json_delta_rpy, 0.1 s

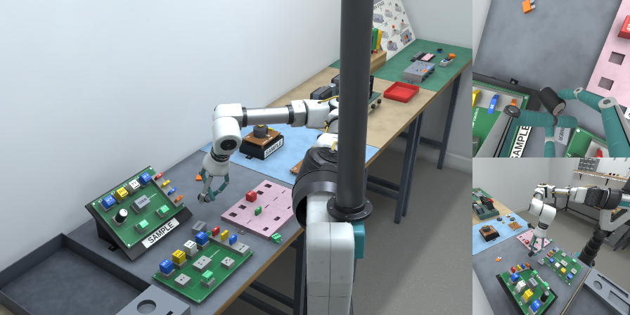R 384 -535 103, 30 -27 -92, -69 60 -40, 37, tips 0 34 175, 19 7 203, -19 8 203. Base. Camera 99 893 1118, 11 -85 -52, -99 -12 -2

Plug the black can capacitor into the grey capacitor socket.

{"arm": {"position": {"x": 0.4, "y": 20.5, "z": 3.7}, "rotation": {"roll": 2.0, "pitch": 2.9, "yaw": 4.3}, "grip": 0.13}}
